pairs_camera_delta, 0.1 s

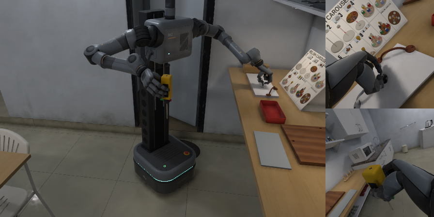R 17 -89 1067, 85 53 5, -21 41 -89, 36, tips 23 19 124, 26 71 125, 6 70 124, -14 68 121. L 709 -174 1673, 1 88 48, -94 -16 31, 0, tips 17 -35 108, 25 -54 109, 6 -44 69, -13 -41 61. Base. Camera 702, -1 -88 -48

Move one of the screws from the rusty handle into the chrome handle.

R: position x=+0 y=-1 z=+0 rotation rx=-0.1 ry=+0.0 rz=+0.0 grip=-15 thumb thumb_x=+1 thumb_y=+30 thumb_z=-8 index index_x=-1 index_y=-18 index_z=-4 middle middle_x=+0 middle_y=-8 middle_z=-3 ring ring_x=+0 ring_y=-4 ring_z=-1 | L: position x=+0 y=+6 z=+3 thumb thumb_x=+1 thumb_y=-4 thumb_z=-1 index index_x=+0 index_y=+2 index_z=-2 middle middle_x=+0 middle_y=+0 middle_z=+0 ring ring_x=+0 ring_y=+0 ring_z=+0 | base forward=+0 left=+0 turn_left=+0.0
